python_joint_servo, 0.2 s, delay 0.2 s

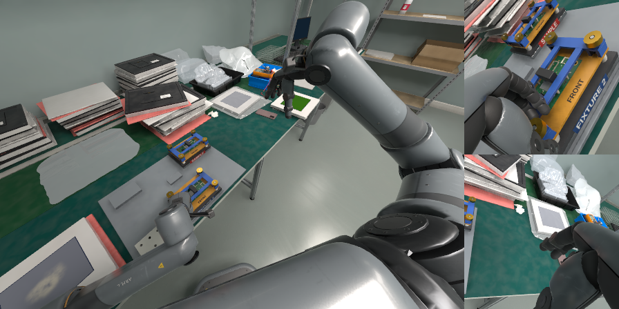R joints 25 71 3 133 67 -97 46, 505 -291 413, 0 0 -100, 100 0 0, 96, tips 17 -13 122, 29 106 123, 6 107 125, -18 107 121. L joints 14 43 -68 132 -9 -90 82, 389 69 94, 0 0 -100, -100 -9 0, 34, tips 16 -23 124, 26 -72 125, 6 -75 126, -13 -40 67. Torso joints 673. Base. Camera 126 -22 675, 63 -19 -75, -29 -96 0
right.servo_j([0.432, 1.240, 0.054, 2.319, 1.167, -1.691, 0.795])
right.gripper.move(0.096)
right.move_thumb(0.017, -0.013, 0.122)
right.move_index(0.029, 0.106, 0.123)
right.move_middle(0.006, 0.107, 0.125)
right.move_ring(-0.018, 0.107, 0.121)
left.servo_j([0.251, 0.746, -1.181, 2.310, -0.152, -1.578, 1.427])
left.gripper.move(0.034)
left.move_thumb(0.016, -0.023, 0.124)
left.move_index(0.026, -0.072, 0.125)
left.move_middle(0.006, -0.075, 0.126)
left.move_ring(-0.013, -0.040, 0.067)
torso.move(0.673)
base.move(0.000, 0.000, 0.000)

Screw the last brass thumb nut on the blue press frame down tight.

right.servo_j([0.428, 1.239, 0.060, 2.314, 1.169, -1.689, 0.789])
left.servo_j([0.247, 0.793, -1.139, 2.316, -0.108, -1.535, 1.409])
left.gripper.move(0.031)
left.move_index(0.026, -0.071, 0.125)
left.move_middle(0.006, -0.070, 0.124)
left.move_ring(-0.013, -0.040, 0.066)
base.move(0.000, 0.000, -0.001)
